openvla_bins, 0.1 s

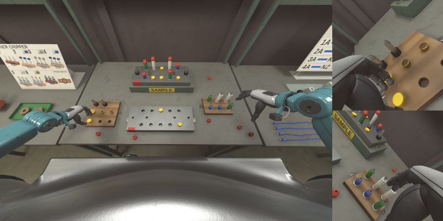R 367 -10 509, 0 50 87, -20 -85 49, 96, tips 15 -12 123, 23 106 124, 6 106 125. L -460 48 642, 0 50 87, -1 87 -50, 43, tips 15 -18 124, 24 -76 126, 6 -76 125. Base. Head 0 60. Camera 636, 0 -50 -87

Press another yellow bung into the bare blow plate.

128 128 128 128 128 128 255 128 128 128 128 128 128 128 128 128 128 128 128 128 128 128 115 128 128 128 128 128 128 128 128 128 128 128 128 128 128
